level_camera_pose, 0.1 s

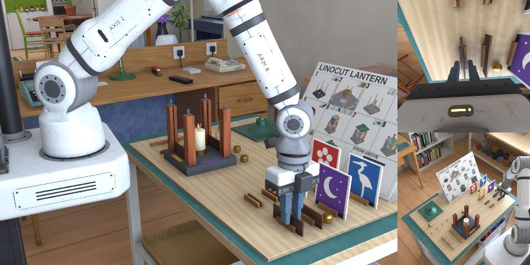R 185 507 880, 0 100 0, 87 0 48, 20. Base. Camera 1368, -1 33 94, 100 3 0
R546627470500600500587500548020 B500500500

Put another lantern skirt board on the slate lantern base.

R546627470500600500587500548000
